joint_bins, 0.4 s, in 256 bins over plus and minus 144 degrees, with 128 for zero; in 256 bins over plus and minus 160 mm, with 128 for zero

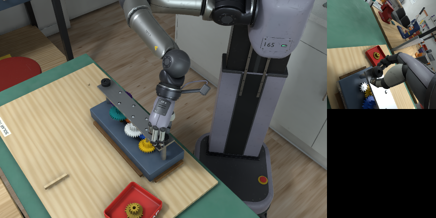R joints 156 85 22 125 -120 -66 63, 454 -306 1010, -1 0 -100, 95 -31 -1, 35, tips 12 16 105, 20 63 106, 5 63 105, -8 34 53. Torso joints 816. Base. Camera 1011 -240 1730, -67 -8 -74, -13 99 1

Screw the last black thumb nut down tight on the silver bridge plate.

121 129 135 115 162 136 67 109 128 128 128 128 128 128 128 128 128 128 128 129 128 128 128 128
